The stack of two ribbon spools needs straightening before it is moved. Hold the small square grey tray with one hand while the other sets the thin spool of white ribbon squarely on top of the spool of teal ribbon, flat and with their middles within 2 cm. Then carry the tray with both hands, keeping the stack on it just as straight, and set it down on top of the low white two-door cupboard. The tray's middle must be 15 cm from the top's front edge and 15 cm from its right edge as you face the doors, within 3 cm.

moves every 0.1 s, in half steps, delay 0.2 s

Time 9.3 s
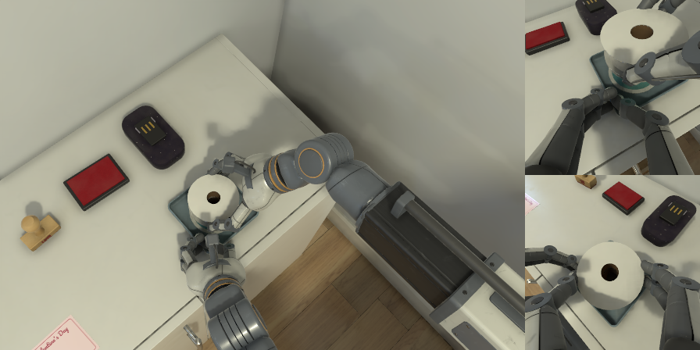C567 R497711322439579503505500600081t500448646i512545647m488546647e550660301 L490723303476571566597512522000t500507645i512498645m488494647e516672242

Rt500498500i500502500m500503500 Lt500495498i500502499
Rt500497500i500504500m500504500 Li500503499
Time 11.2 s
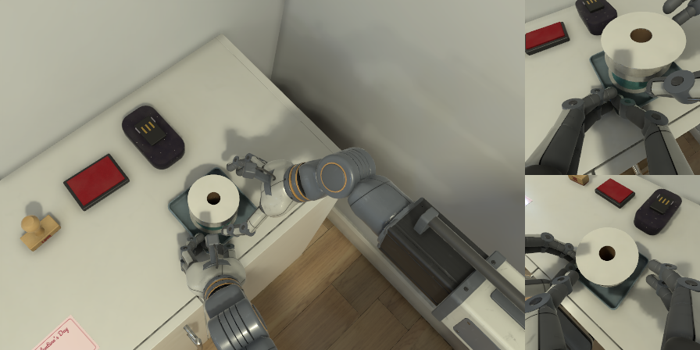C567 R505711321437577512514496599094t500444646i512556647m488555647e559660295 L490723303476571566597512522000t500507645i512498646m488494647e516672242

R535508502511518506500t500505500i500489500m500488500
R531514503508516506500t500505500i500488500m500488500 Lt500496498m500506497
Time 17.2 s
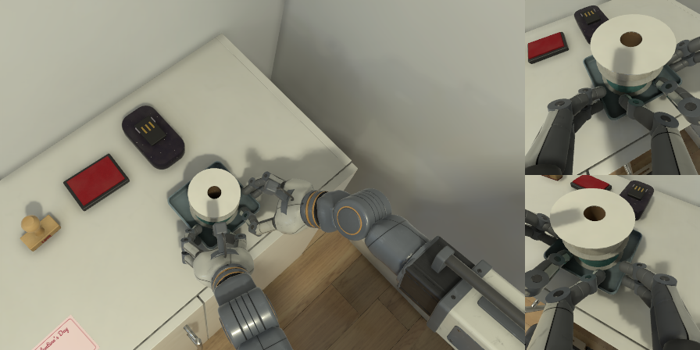C567 R512716323437571531532487594020t500481646i512517647m488520647e566666285 L493717307475571566597513523019t500518645i512483646m488481647e519667245

R523482553m500482493 L535482563
R528488564t500500499m500481493 L542486576m500521492
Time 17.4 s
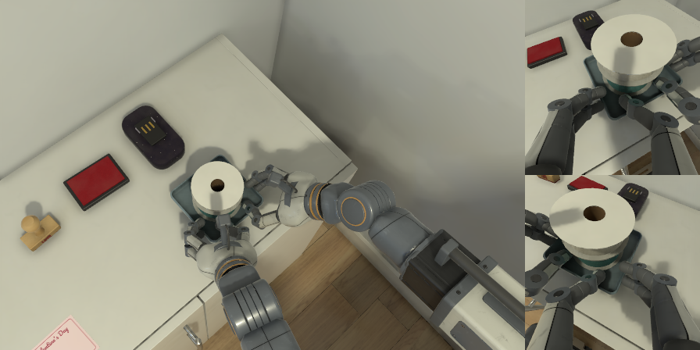C567 R514714327437571531532487594020t500481646i512517647m488520647e567665289 L495715311475571566597513523018t500518645i512483646m488481647e520665249

R531496570 L546494580
R531500567m500480493 L545498579
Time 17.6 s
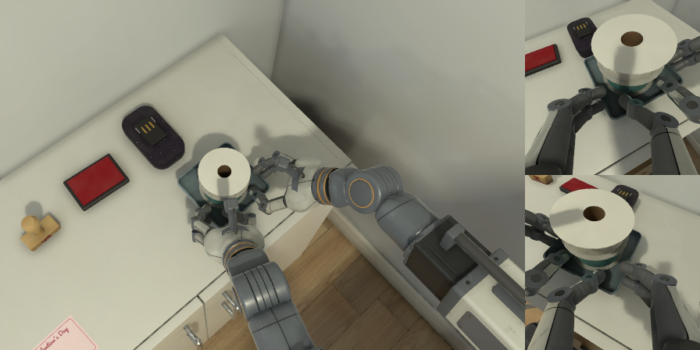C567 R517713334437571531532488594020t500482646i512517647m488520647e569664295 L499714318475571566596513523018t500518645i512483646m488482647e523665255

R527508557 L540508570
R520518547m500480492 L534516559
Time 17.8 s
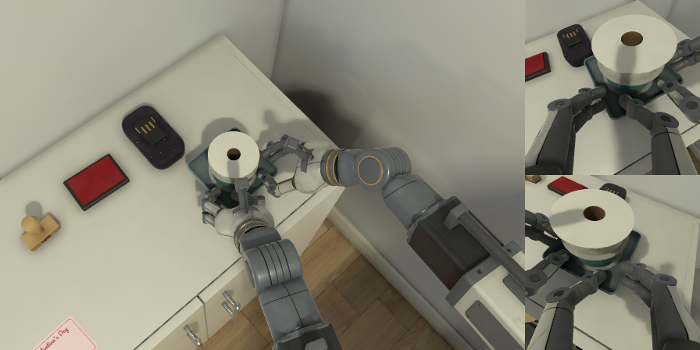C567 R521713342437571531532488594019t500482645i512517647m488520647e572665302 L502714326475571565596513523018t500518645i512483646m488482647e526665263

R512524530m500480492 L529522542m500520492
R507528516t500500501m500479492 L521526527
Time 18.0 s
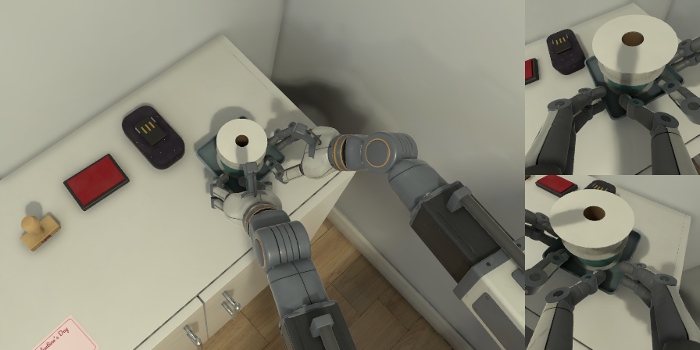C567 R523714347437571531532488594019t500482645i512517647m488519647e573665305 L505715330475571565596513523018t500518645i512483646m488483647e527666266

R500526503 L515524516
R496522498 L511520509
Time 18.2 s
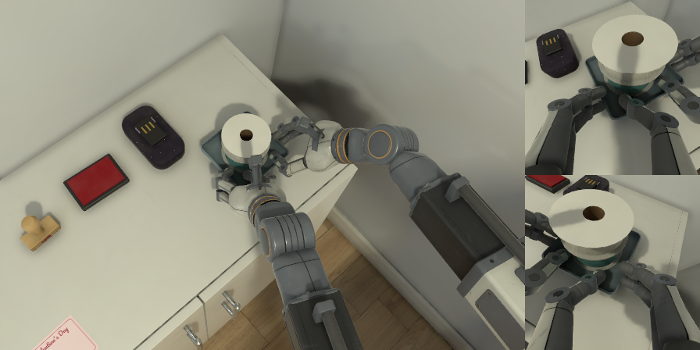C567 R525718351437571531532488594019t500482645i512517647m488519647e575669310 L507719334475571566596513523018t500518645i512483646m488483647e529670271

R494516494m500479492 L508514506
R495512491 L508510506
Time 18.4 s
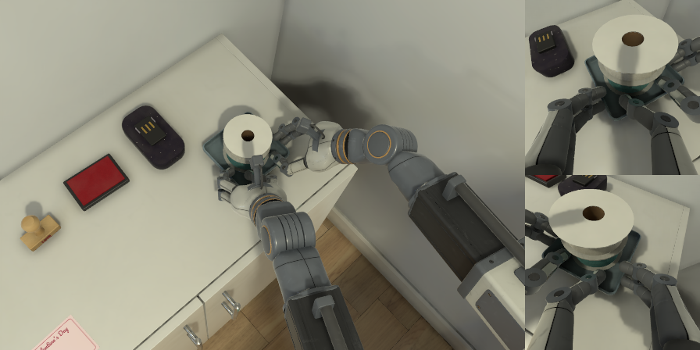C567 R526721352437571531532487594019t500482646i512517647m488518647e575671311 L507722335475571566596513523018t500518645i512483646m488483647e529672272

R495506491m500479492 L508504503
hold
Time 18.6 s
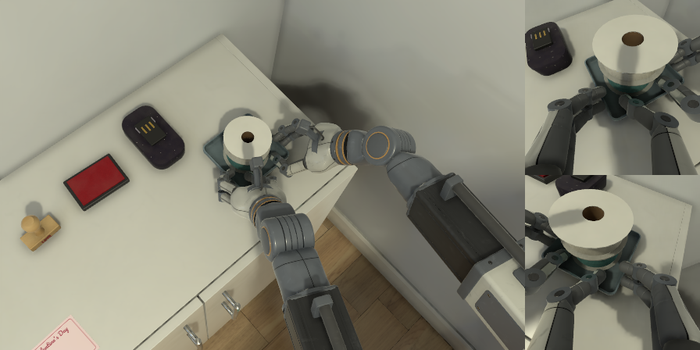C567 R526722352437571531532487594018t500482646i512517647m488518647e575672311 L507723335475571566596513523018t500518645i512483646m488483647e529673272

Rm500478492
hold
